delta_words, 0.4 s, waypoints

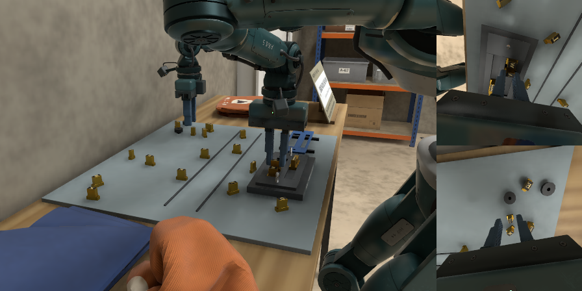R -83 300 1053, 0 100 -1, 23 1 97, 31. L 118 298 737, 0 100 1, -94 0 34, 16. Base. Camera 355, 0 34 94, 100 1 0

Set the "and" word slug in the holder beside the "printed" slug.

R right 0 L left 1 down 1 near 3 tipaway 0 close 5 B500500500
